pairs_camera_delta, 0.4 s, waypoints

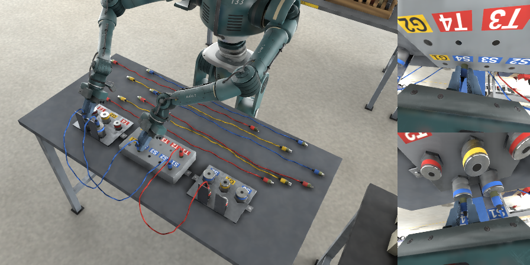R -466 -73 1376, -38 90 21, 83 43 -35, 16. L -225 52 1282, -52 80 30, 62 60 -51, 16. Base. Camera 1069, 3 -67 -74

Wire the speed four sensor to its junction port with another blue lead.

R: position x=+0 y=-4 z=-2 rotation rx=+0.1 ry=-0.4 rz=+0.3 grip=+10 | L: position x=+1 y=-3 z=-2 rotation rx=-0.5 ry=-0.1 rz=+0.1 grip=+15 | base forward=+0 left=+0 turn_left=+0.0
